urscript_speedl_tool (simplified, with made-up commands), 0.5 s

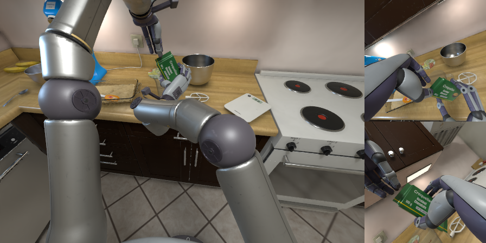R -47 294 597, -29 2 96, 88 -39 27, 70, tips 17 9 137, 27 96 138, 5 96 138, -16 96 134. L -87 203 595, 13 98 16, 18 13 -97, 15, tips 17 -28 137, 23 -60 138, 6 -58 138, -12 -57 134. Camera 538, 0 70 72, 100 0 0

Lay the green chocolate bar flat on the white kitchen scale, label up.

right: speedl(in_tool([-0.153, 0.132, -0.027, 0.22, -0.56, 0.04]), a=5)
right: rq_move(122)
right: set_thumb([0.000, 0.000, 0.000])
right: set_index([0.000, 0.000, 0.000])
right: set_middle([0.000, 0.000, 0.000])
right: set_ring([0.000, 0.000, 0.000])
left: speedl(in_tool([-0.088, 0.118, -0.058, 0.00, 0.00, 0.00]), a=5)
left: rq_move(141)
left: set_thumb([0.000, 0.013, 0.000])
left: set_index([0.003, -0.032, 0.000])
left: set_middle([0.000, -0.035, 0.000])
left: set_ring([-0.005, -0.043, 0.000])
